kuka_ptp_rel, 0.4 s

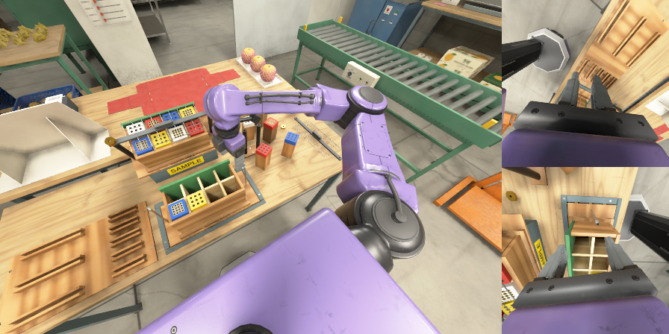R joints 93 50 94 118 -46 -116 5, 430 -152 212, 0 1 -100, -98 -19 0, 72. L joints 129 98 85 130 3 -164 42, 310 384 323, 0 0 -100, 94 35 0, 26. Torso joints 768. Base. Head -31 57. Camera 111 -36 663, 47 -28 -83, -51 -86 0

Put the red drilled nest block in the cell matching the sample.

R: PTP_REL {A1 -3.63, A2 10.85, A3 3.12, A4 -4.27, A5 -1.49, A6 -1.54, A7 -21.90}
L: PTP_REL {A1 -0.14, A2 -0.05, A3 0.15, A4 -0.11, A5 0.07, A6 -0.06, A7 0.00}
